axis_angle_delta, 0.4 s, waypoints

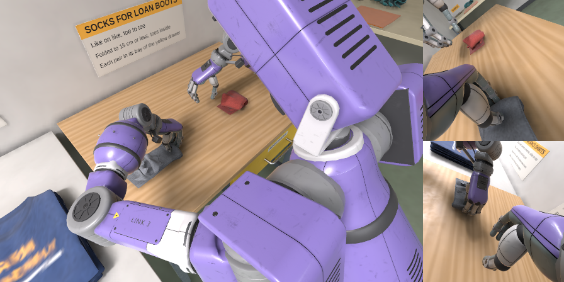R 555 -143 947, 0 0 -100, 51 86 0, 42, tips 15 18 124, 21 75 125, 4 75 125, -12 76 122. L 537 32 839, 0 5 -100, -7 100 5, 18, tips 15 -23 124, 21 -56 126, 4 -57 126, -13 -55 122. Base. Camera 45 300 1477, 49 -44 -75, -70 -71 -3

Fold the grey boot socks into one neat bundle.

right position: 0.0 0.0 0.0; gripper: 4.2; thumb: 0.0 0.0 0.0; index: 0.0 0.0 0.0; middle: 0.0 0.0 0.0; ring: 0.0 0.0 0.0
left position: -0.1 0.3 -0.3; rotation: -1.00 0.02 0.00 0.5; gripper: 0.0; thumb: 0.0 -0.2 0.0; index: 0.0 0.9 -0.1; middle: 0.0 0.9 -0.1; ring: 0.0 0.7 0.0
